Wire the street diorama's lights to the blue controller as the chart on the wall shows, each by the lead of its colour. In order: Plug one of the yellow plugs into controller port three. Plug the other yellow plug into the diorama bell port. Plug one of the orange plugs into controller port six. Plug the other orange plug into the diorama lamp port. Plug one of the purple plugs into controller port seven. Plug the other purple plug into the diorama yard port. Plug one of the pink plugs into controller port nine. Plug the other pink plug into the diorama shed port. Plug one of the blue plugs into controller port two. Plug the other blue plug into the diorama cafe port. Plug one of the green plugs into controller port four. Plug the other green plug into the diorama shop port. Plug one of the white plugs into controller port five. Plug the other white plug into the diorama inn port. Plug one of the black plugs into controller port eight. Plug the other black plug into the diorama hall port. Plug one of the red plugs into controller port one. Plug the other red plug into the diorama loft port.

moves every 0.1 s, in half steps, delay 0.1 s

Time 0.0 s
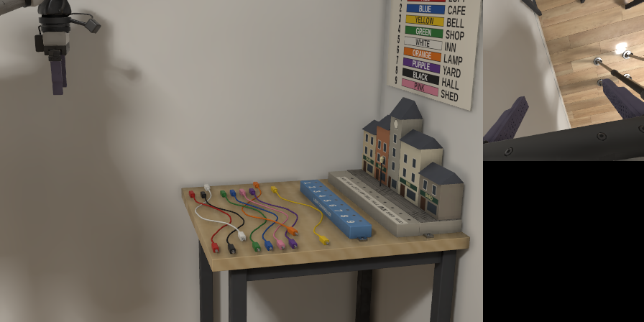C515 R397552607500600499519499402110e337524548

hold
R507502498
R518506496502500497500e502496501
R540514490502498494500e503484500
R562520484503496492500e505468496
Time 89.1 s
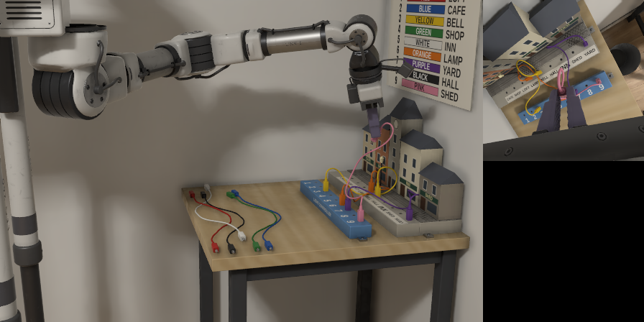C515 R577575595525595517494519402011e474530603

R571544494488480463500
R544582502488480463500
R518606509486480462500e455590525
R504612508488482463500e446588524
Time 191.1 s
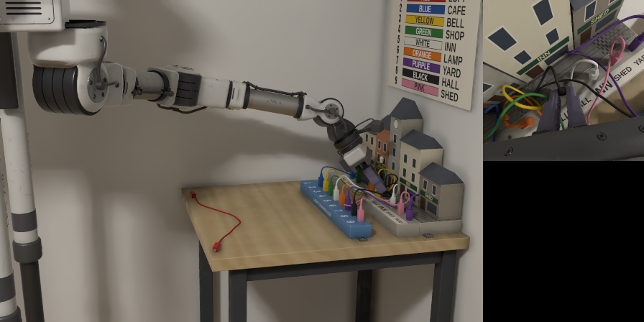C515 R586615618559580488479501402011e465549608

R491500463
R491498463
R491500463
R491500466
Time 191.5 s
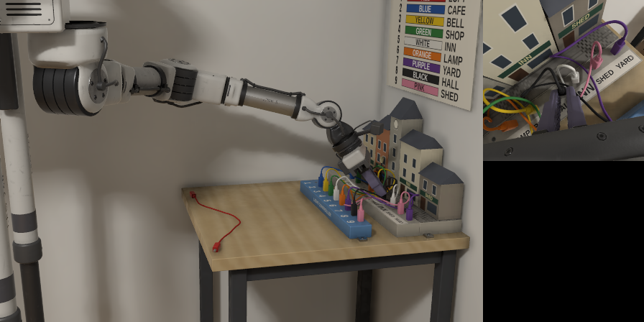C515 R584615611559580488479501402011e463546610

R494500477
R499500494
R505500518
R510498533
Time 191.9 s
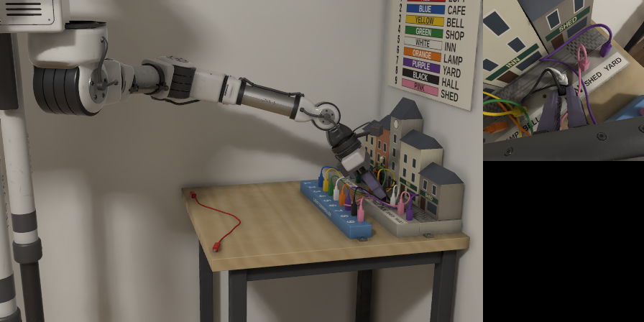C515 R583615607559580488479501402011e461545610

R512498539
R512498537
R509500523
hold
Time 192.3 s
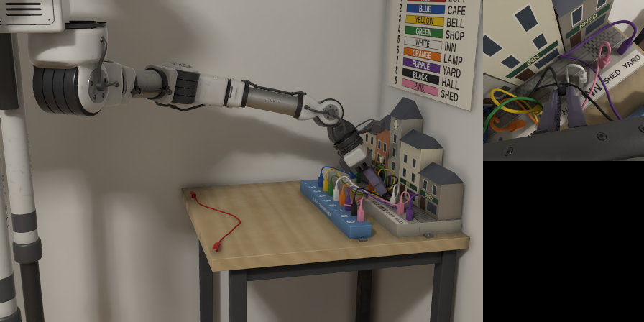C515 R586615615559580487478500402011e464548609

hold
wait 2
R501500503
R501506503e506496499
R500514500
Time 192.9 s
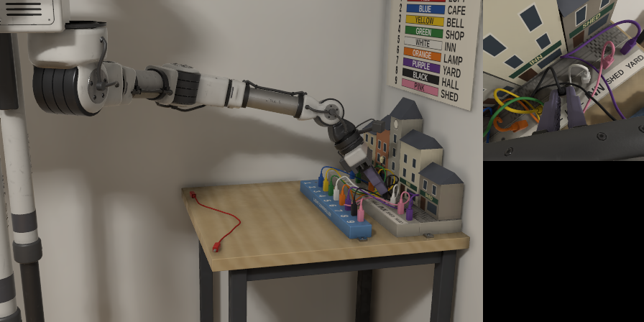C515 R586614616559580488479501402011e464548608

R501518498
R500522500
R500526500
R500528500
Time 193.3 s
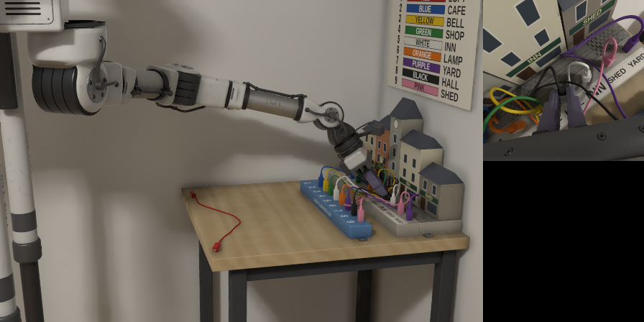C515 R586616616559580487478501402011e465549608

R500528500
hold
hold
R500510500
R500502500501500506510
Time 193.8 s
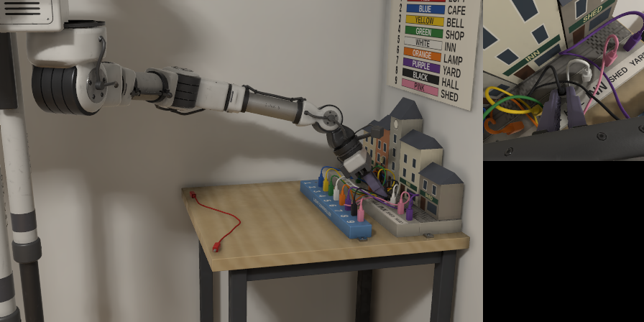C515 R586618616560579487478501402011e465550608

R500500500
hold
R499500502500500500500
hold
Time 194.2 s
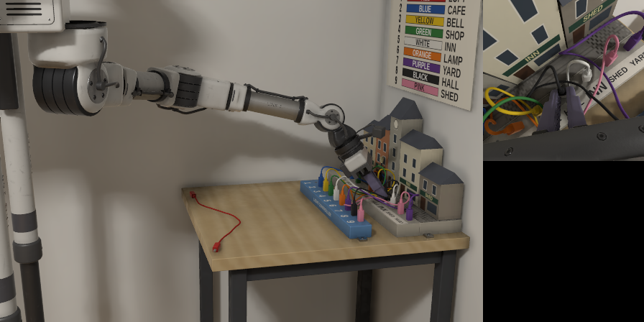C515 R586618616558580488478501402011e465550608

hold
R498496499
R484476502
R464454507502500501500e461460522
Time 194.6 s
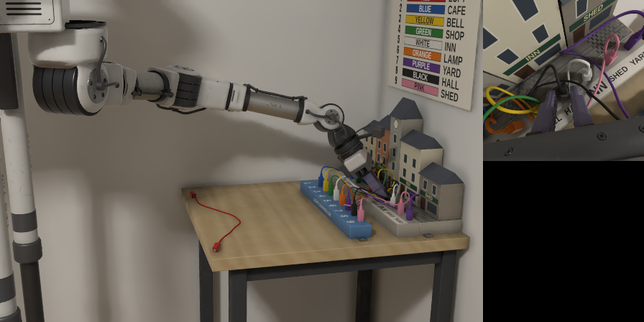C515 R586618616558580488478501402021e465550608

R445434511509506508500e457434525
R430428509517514518511
R415440499523518527500
R403462491525520531500e458418509
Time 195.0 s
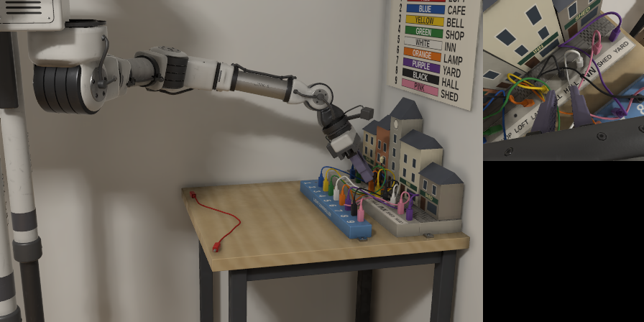C515 R575605618553584491474506404021e456537613

R396480494528520530500e459422504
R392494501528520530500e458434501
R393504513527520532500e463440497
R396512527527522532500
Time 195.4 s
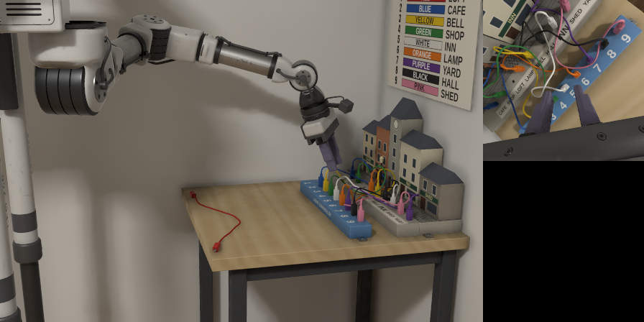C515 R553599617533594503458517411032e447521614

R399514537529522533500
R401514538527520532500e478460493
R403514539527520532500e473474497
R402514541528520530500e466498504
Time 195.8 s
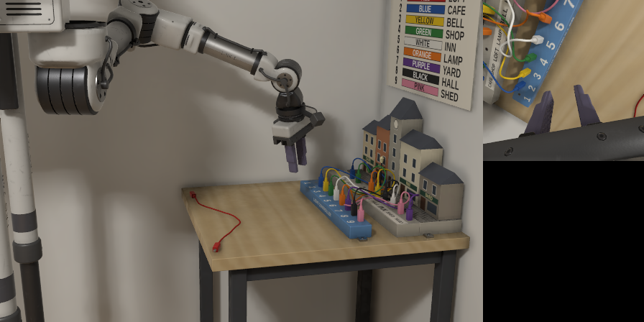C515 R532602624512597519441522423032e440511613

R402514541528520530500e458512509
R403514539528518530500e463506505
R405514538528518530500e463510505
R405514538528520530500e466502501
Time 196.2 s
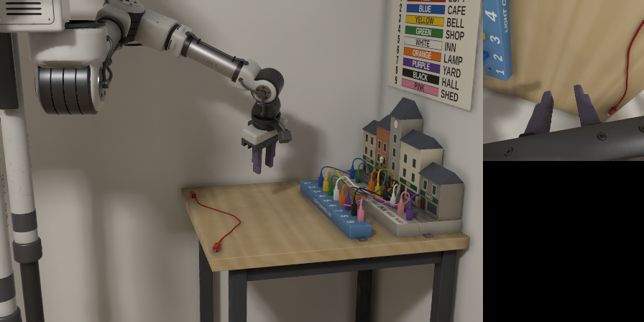C515 R510605632495592538425522437032e432512614

R403514539528520530500e463504502
R403514539528518530500e460508502
R407520537528518530500e461522505
R410528534526520529500e463530505
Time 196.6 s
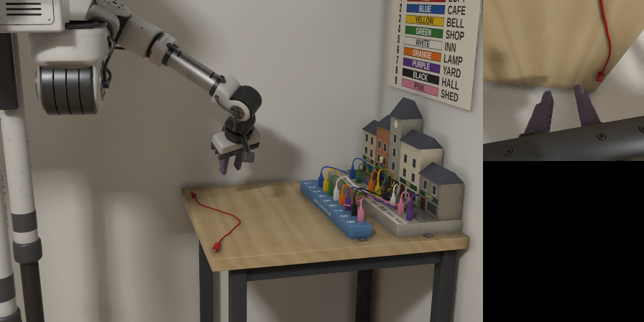C515 R489608641483580558413515453032e423513615

R420538531525518528500e482528505
R433546525523516527500e490540508
R455542518517512518500e486550507
R471530512511506509500e485538505
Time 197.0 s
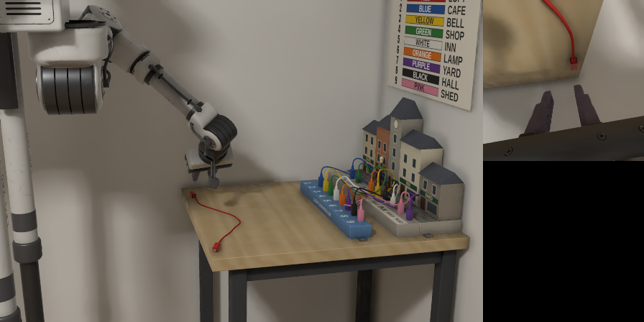C515 R472615648477563574405503468032e418520616

R487514506
hold
R500500500
hold
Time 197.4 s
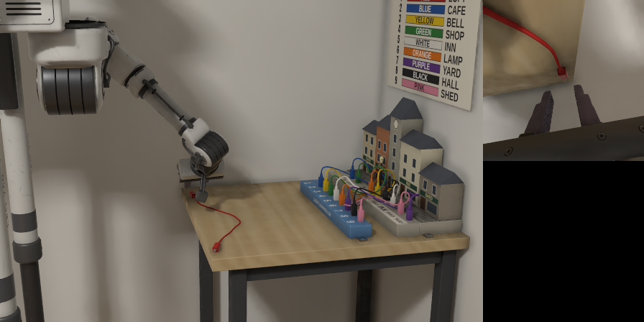C515 R468619649476559577404500470032e416525617

R498502499500500500487
R497510498497500501500
R494516494497498501500
R493520496497498501500
R498524496498498499500
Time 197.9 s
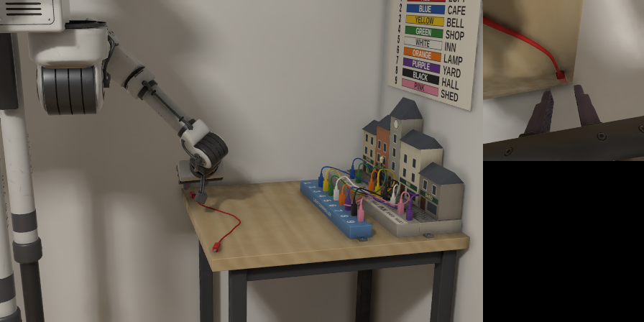C515 R467621649476559577405500470031e416526617

R500524500498498499500
R500520500
R500512500
hold
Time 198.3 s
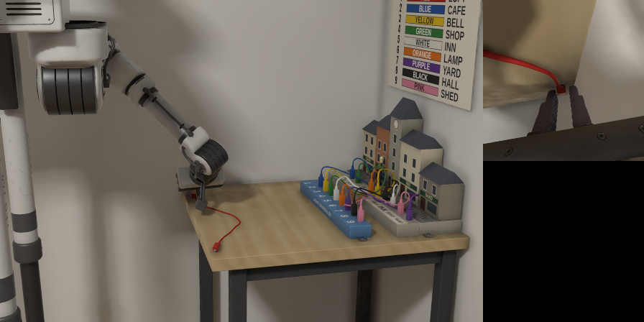C515 R467626648475560576405500469019e416530617

hold
R500502500500500500481
hold
hold
hold
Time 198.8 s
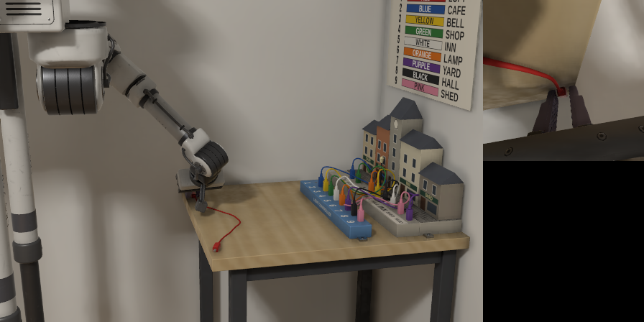C515 R467626648474560576405499468012e417530618

hold
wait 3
R504472501496496492500
R511444502491490485500
R531434504485482476500
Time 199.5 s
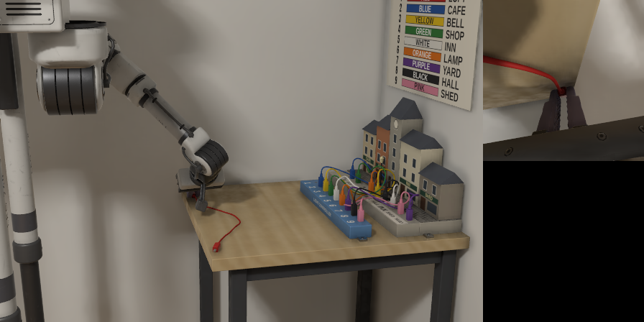C515 R467625648475562575405501468011e415528617

R554444505480474468500
R573462505479470462500
R582476506480470461500
R583482504479470460500e516526505
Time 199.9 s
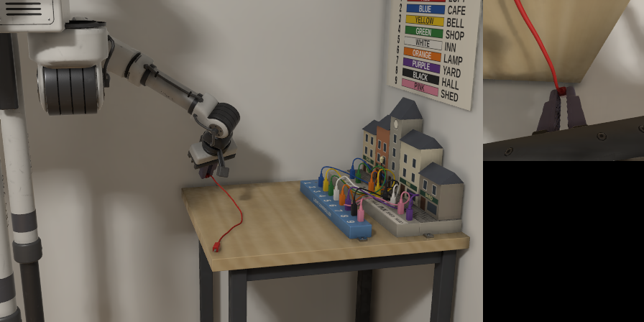C515 R478613649478576561415516450011e411525616

R582482506478470461500e518524505
R581482508478472461500e518530505
R581484508479472460500e517532504
R581484508480470461500
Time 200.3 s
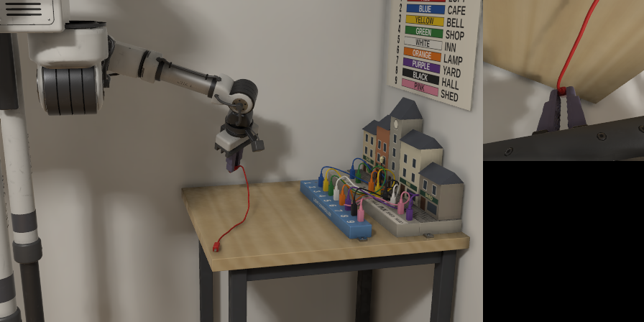C515 R496609650490589544435528429011e415531617

R579484507479470462500
R578484506478470461500
R578486506479470460500
R577486507479470460500e517534499
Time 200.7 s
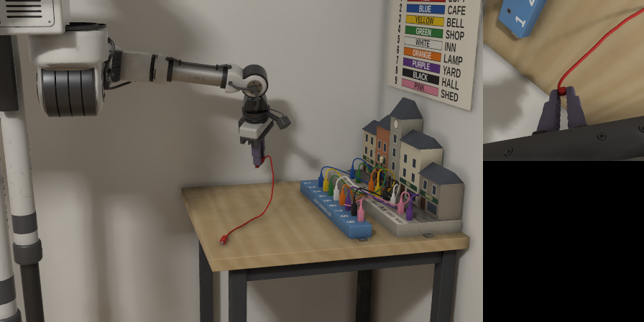C515 R513606651509595529462530413011e420538618

R576486509480472461500
R576488509480472461500
R574494511479470460500
R575502513479470460500
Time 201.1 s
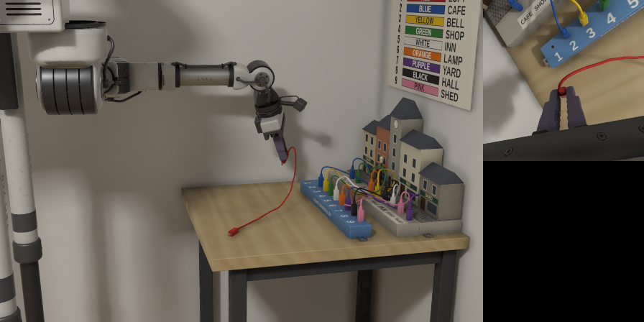C515 R530603653531593518490522403011e425546618

R571510516480470461500e522544493
R566524517483474465500
R554536516485478471500
R534542510490488482500
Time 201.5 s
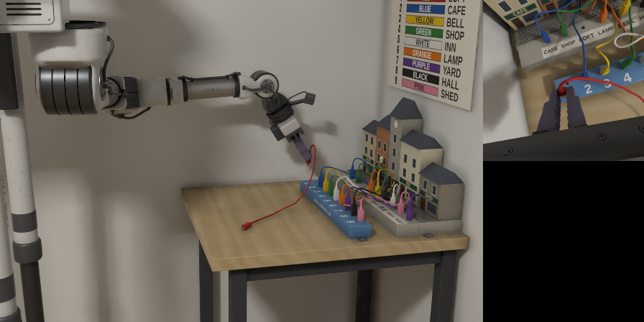C515 R545605656553584514516506401011e430557616

R512536503497496493500
R500520500
hold
hold
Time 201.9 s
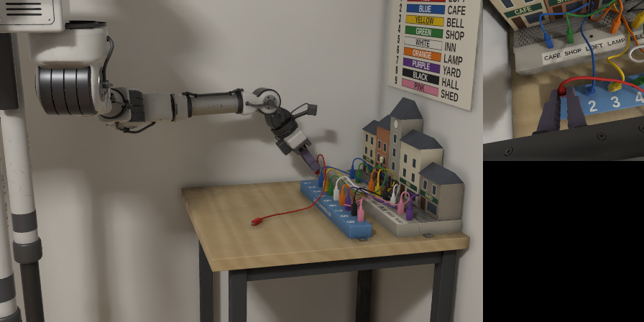C515 R550612657559580513522501402011e432563614

R498510496
R497518493
R496520495
R498520499
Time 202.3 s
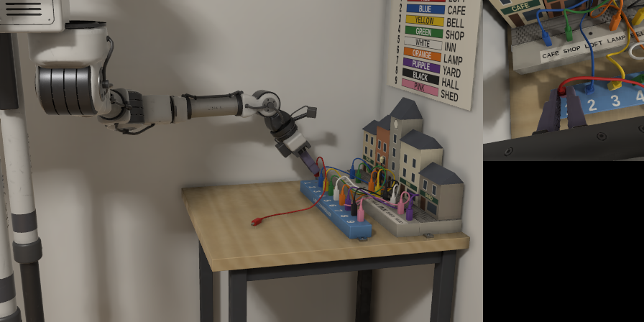C515 R549614656558580513522501402011e432564614

R500520500
R500520500
R500526500e503504499
R500532500
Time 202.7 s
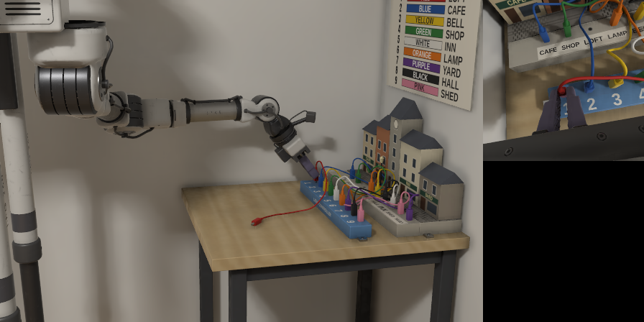C515 R549617656559579514522501402011e431566613

hold
hold
R500522500
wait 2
R500512500
R500504500499500504510
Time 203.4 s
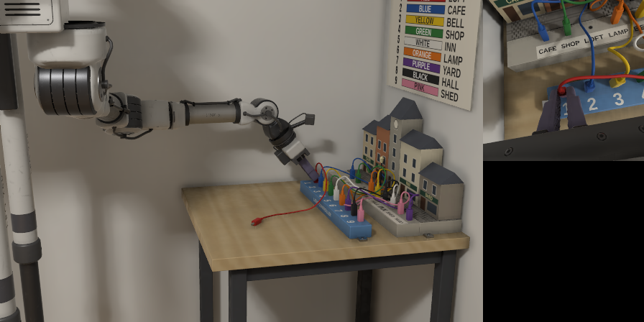C515 R549618656560579514522501402011e431567613

R500502500
hold
hold
R500502500499500502500
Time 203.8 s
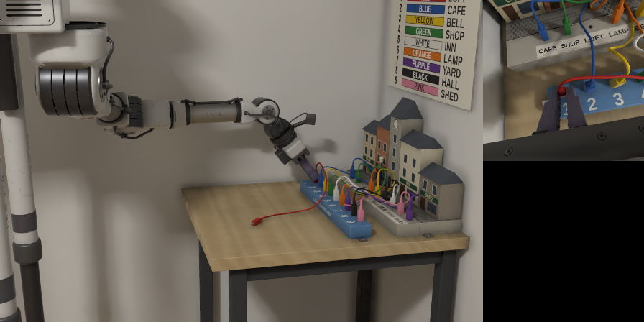C515 R549618656559580514522501402011e431566613

hold
R497496501
R485478497
R469460492499498502500
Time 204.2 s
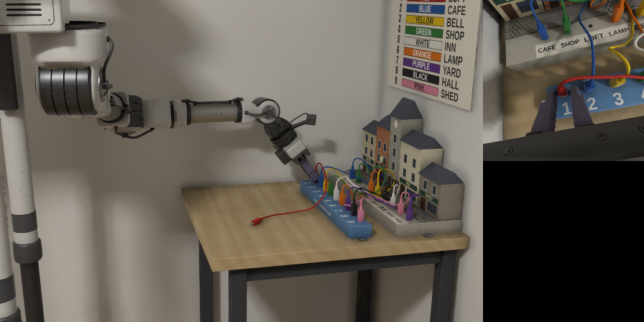C515 R549618656558580513522501402021e431566613

R458448487493496510500
R454446482485492519511e481448514
R453454469479486529500
R451468454473482537500
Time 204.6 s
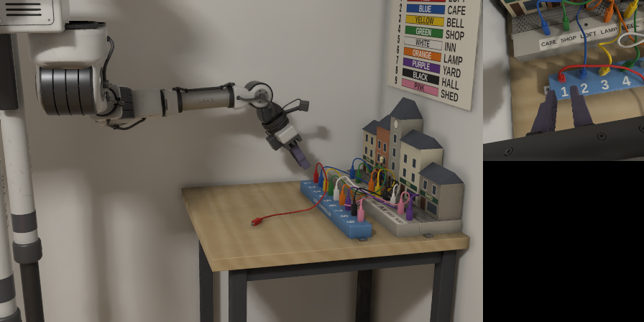C515 R541608654552585511525497403021e426559615

R456486443469480540500
R462502434469480540500
R464510431468480541500
R466512432468480541500e540478500
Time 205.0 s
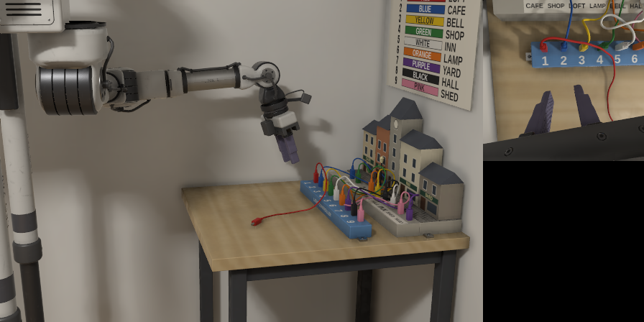C515 R531604643527596498541487410032e429551617

R467514430468482541500
R468512431469482540500
R467514433469480540500
R467512433469480540500
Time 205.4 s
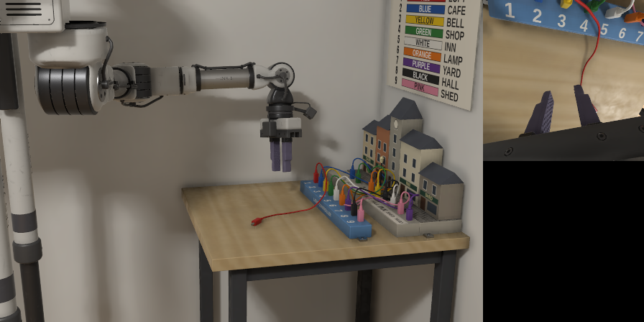C515 R524606628499598478558483420032e437548617

R469512434469482540500e538506494
R471514435469482540500e530494494
R470520437471482541500e530490494
R470526440471480541500e533494493
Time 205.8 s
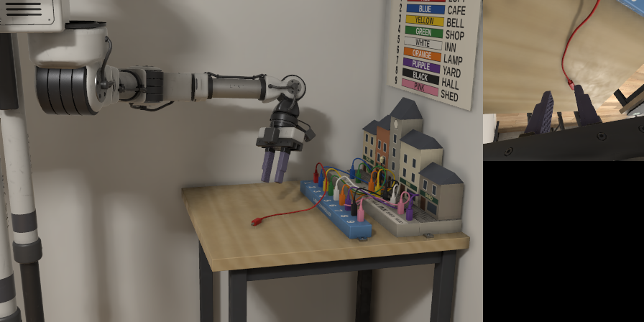C515 R517609614477586455573486434032e444550615

R474536445470480538500e533510490
R479540452471482536500e533534486
R484536463480486527500e522538488
R488528475486492517500
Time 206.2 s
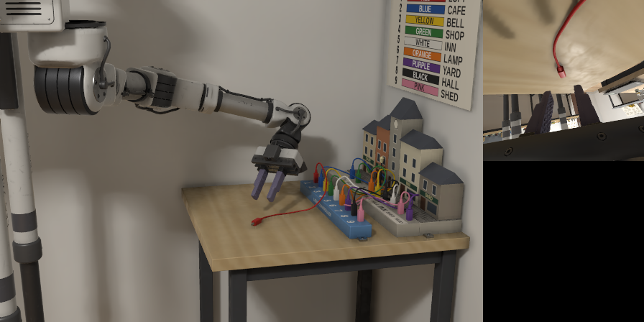C515 R511616602462566435585496447032e451552613

R493514488493496507500
R498506496
hold
R500500500
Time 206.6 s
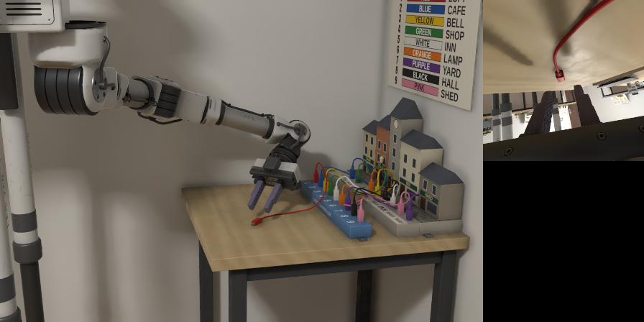C515 R510620599460558429587500451032e452556612

R500500500500500500487
R498508496503502499500
R496516495503504499500
R496522495504506498500
R498522496
